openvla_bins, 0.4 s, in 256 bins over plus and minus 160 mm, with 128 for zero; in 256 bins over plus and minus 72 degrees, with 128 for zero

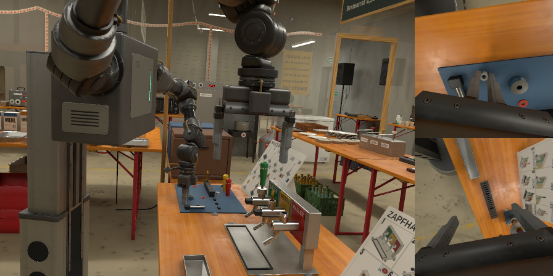R 78 30 634, -7 99 15, 99 5 9, 110. L -96 270 1515, -6 99 15, 20 -13 97, 15. Base. Camera 1287, 7 -99 -15

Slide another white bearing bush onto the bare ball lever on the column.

128 128 128 128 128 128 255 151 102 99 128 128 128 21 128 128 128
